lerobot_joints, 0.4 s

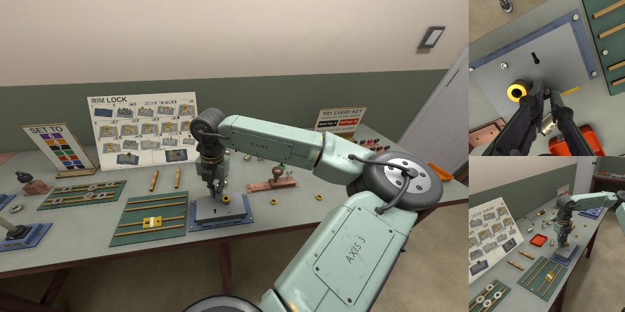R joints 67 106 -76 123 -69 93 84, 606 -13 55, 0 0 -100, 43 90 0, 9. Torso joints 547. Base. Camera 241 -14 490, 78 -13 -61, -16 -99 0
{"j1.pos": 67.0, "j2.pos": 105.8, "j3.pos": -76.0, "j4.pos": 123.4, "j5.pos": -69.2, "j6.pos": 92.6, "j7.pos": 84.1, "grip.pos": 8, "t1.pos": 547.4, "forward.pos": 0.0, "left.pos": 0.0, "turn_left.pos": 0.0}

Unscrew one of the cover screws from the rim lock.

{"j1.pos": 64.7, "j2.pos": 100.6, "j3.pos": -73.5, "j4.pos": 123.5, "j5.pos": -72.0, "j6.pos": 97.6, "j7.pos": 31.2, "grip.pos": 4, "t1.pos": 548.6, "forward.pos": 0.0, "left.pos": -0.1, "turn_left.pos": 0.0}
